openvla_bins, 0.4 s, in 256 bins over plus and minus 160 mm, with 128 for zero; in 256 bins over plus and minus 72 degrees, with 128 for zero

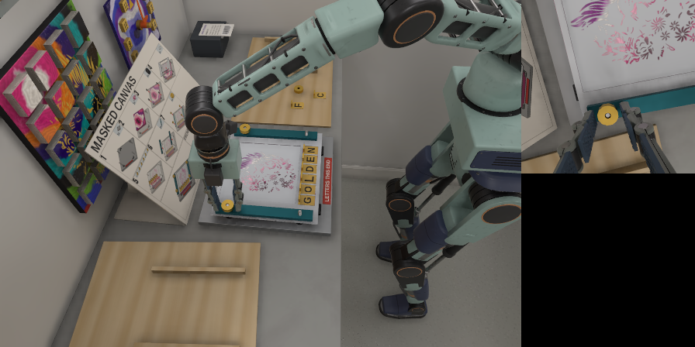R -79 66 876, 7 63 78, 100 0 -9, 38. Base. Camera 799, -6 -62 -78

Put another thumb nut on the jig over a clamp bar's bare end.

139 83 143 127 117 115 71 128 128 128
